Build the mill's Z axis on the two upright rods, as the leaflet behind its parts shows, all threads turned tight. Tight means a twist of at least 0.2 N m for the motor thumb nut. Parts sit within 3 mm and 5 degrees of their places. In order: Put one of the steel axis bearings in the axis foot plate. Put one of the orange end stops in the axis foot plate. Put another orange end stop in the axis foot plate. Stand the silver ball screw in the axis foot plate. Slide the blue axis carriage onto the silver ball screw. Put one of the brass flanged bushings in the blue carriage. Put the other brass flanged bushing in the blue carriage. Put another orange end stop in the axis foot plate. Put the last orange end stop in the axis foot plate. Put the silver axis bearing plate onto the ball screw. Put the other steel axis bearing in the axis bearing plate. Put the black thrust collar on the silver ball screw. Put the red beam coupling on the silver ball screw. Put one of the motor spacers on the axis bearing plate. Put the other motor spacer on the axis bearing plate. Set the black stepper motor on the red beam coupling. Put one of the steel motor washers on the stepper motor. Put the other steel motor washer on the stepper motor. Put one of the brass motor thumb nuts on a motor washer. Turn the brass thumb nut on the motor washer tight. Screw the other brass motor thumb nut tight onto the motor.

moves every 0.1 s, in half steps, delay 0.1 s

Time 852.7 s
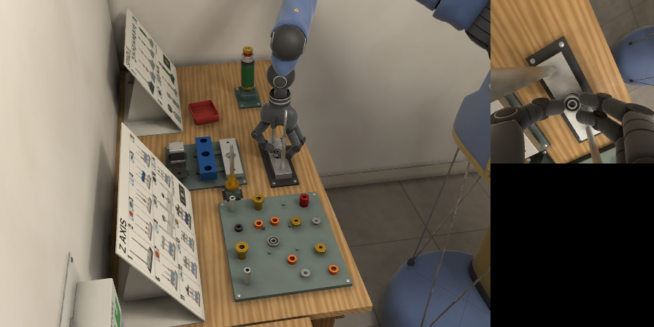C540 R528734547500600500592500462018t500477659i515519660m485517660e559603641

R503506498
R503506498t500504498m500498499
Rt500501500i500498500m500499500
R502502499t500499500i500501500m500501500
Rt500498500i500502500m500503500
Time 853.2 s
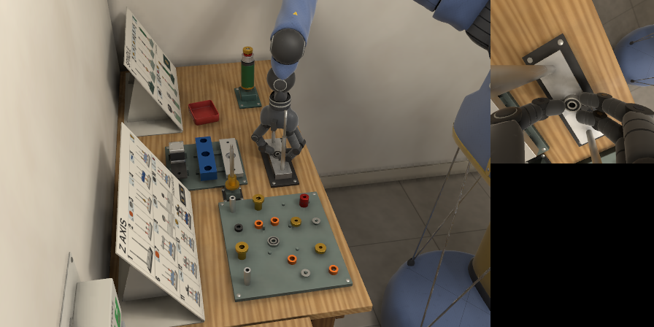C540 R528736547500600500592500462019t500477659i515520660m485517660e559604640

Rt500496500i500504500m500504500
Rm500504500
Rt500496500i500504500
hold
R502496499t500498501i500503501
R502480499
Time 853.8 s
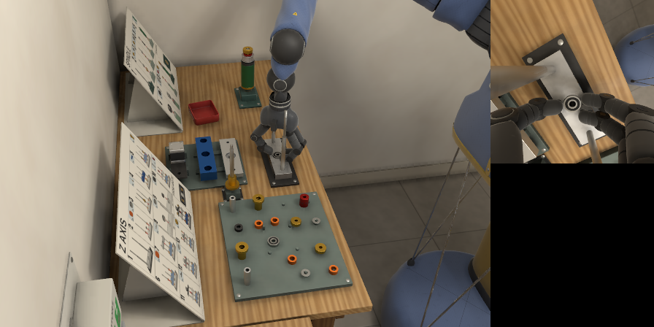C540 R528736547500600500592500462027t500473658i515524660m485521660e559604640

R502464499i500501501
R503454498t500502500i500499500m500502500
R503456498
R500472497
R502490499t500501500
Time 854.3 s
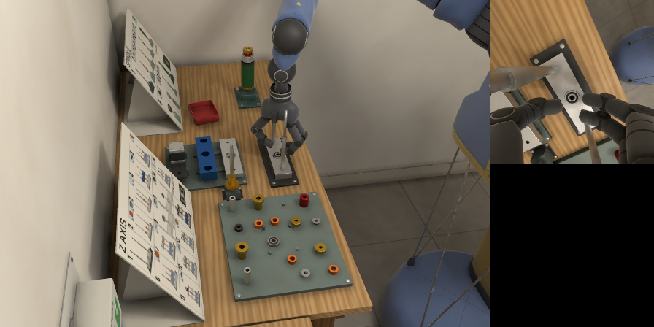C540 R528727547500600500592500462028t500474659i515524661m485523660e561600642

Rt500501500
hold
Rm500501501
Rt500488507i500511507m500512508
Rt500458514i500542514m500543515
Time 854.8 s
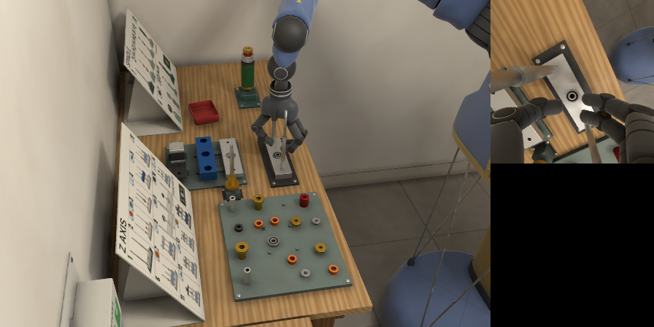C540 R528727547500600500592500462031t500473660i515526662m485526662e561600642

Rt500432508i500567509m500568509
Rt500422491i500571498m500571498
Rt500445484i500552487m500552487
Ri500527489
Rt500490494i500516491m500516491
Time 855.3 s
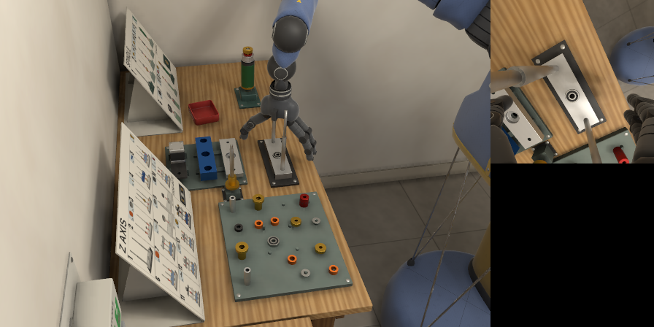C540 R528727547500600500592500462152t500384659i515610665m485610665e561600642

Rt500497498m500509495
hold
R502494499t500505505i500494503m500494503
R502484499t500512511i500487509m500487509e504492502
R502470499t500513510i500487508m500488508e508484504
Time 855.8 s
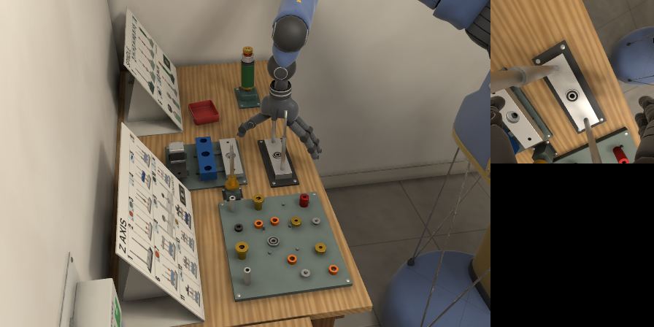C540 R528726547500600500592500462152t500385661i515612664m485613664e561599642

R502448496t500515510i500489507m500490507e514474509
R502432496t500514509i500487509m500487508e518468507
R502420489t500509507m500487509e517462500
R502420476t500508506i500489507m500488508e512462489
R502430456500504500500t500509503i500487504m500488504e500466473
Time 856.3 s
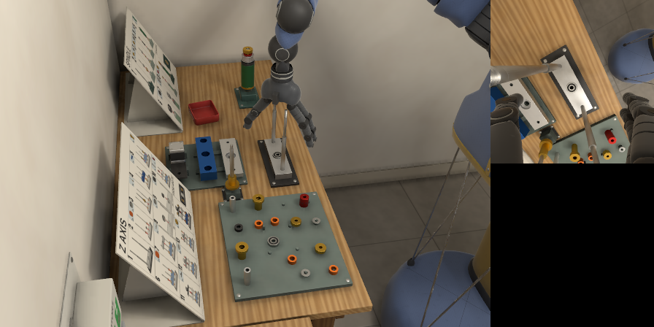C540 R528709545500600500592500462152t500403674i515595676m485595676e566589642

R503450440500510500500t500511502i500487502m500485502e488474457
R504472425502514499500t500509501i500489501m500488500e476484441
R506492414502516499500t500503500i500488500m500489500e466498431
R506508408500518500500t500503500i500488500m500489500e461508424
R506518408500516500500t500509500i500489500m500488500e461512424
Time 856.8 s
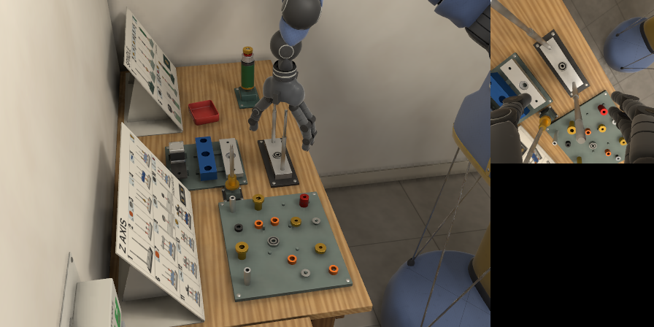C540 R529703525500600501587500450138t500415677i515575678m485575678e559585625

R506522408500516500500t500510500i500489500m500489500e462518421
R505522406498516501500t500510500i500488500m500489500e464520422
R506522408498516501500t500508500i500488500m500488500e468520424
R505522409498514501500t500509500i500488500m500488500e472520421
R506522408498514501500t500509500i500488500m500488500
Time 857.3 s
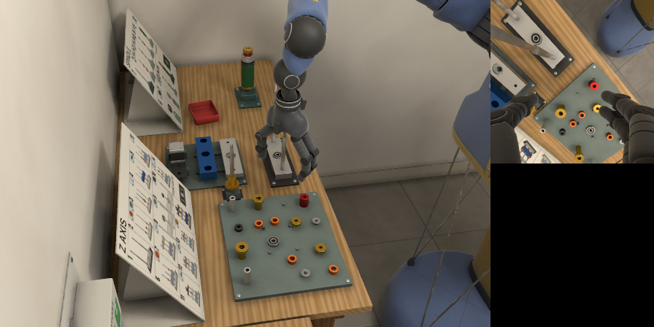C540 R531710501500600501579500438105t500430677i515558678m485557678e551589602

R505522406500516500500t500510500i500488500m500488500
R505522409500516500500t500510500i500488500m500488500
R506522408498516501500t500510500i500488500m500488500e482526419
R506520408498516501500t500510500i500488500m500488500e485524416
R506520408498514501500t500510500i500488500m500488500e488524414
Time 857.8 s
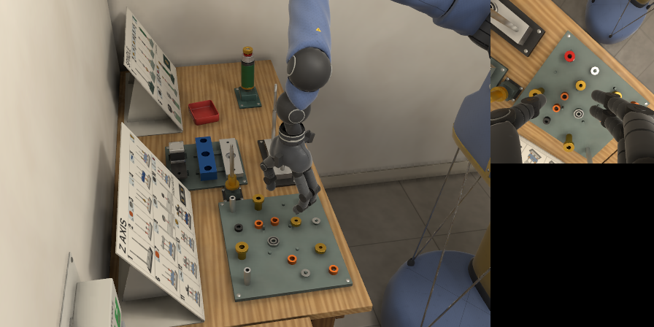C540 R532717477500600501569500427072t500445677i515540678m485540678e545595579

R505522409498514501500t500511500i500488500m500488500
R504522412498514501500t500511500i500488500m500488500
R505520419498514501500t500512500i500495500m500495500
R505516426498512501500t500512500i500495500m500496500
R507512445500510500500t500513500i500498500
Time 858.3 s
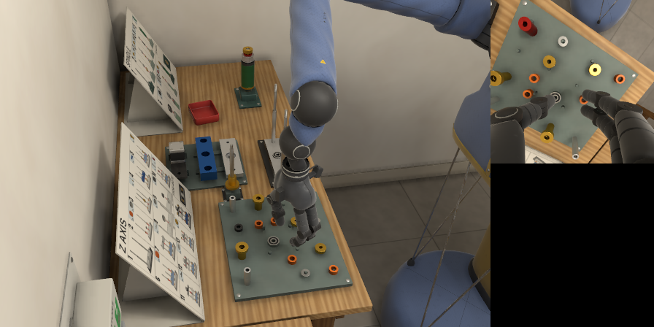C540 R533723455500600500559500419042t500462677i515527678m485527678e544602558

R503506463t500505500i500499500
R501502482t500503499i500496499m500496499
Rt500505500i500499500m500499500
Rt500504499i500498499m500498499
Rt500506498i500497499m500497499
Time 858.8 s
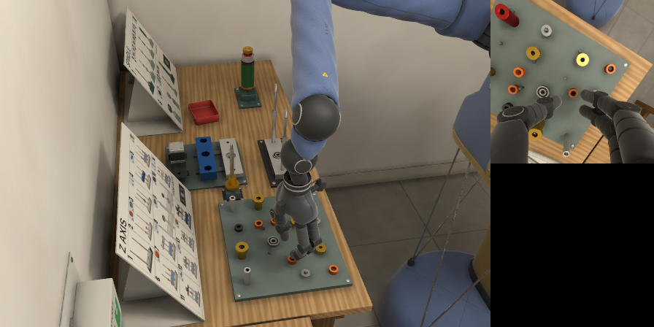C540 R533724450501600500557500418029t500472677i515523678m485524678e544603553

R503502498t500502500i500501500m500501500
R502514499e498510494
R503530500e496516495
R501542502
R500546500
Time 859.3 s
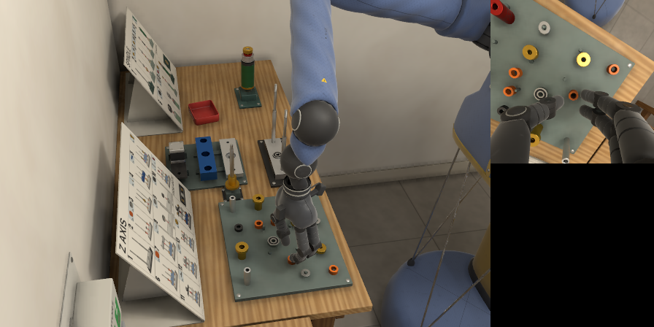C540 R533730450501600500557500418028t500474677i515524678m485524678e544606552

R500536500500502503500
R503522500
R504508499
R503502498
hold
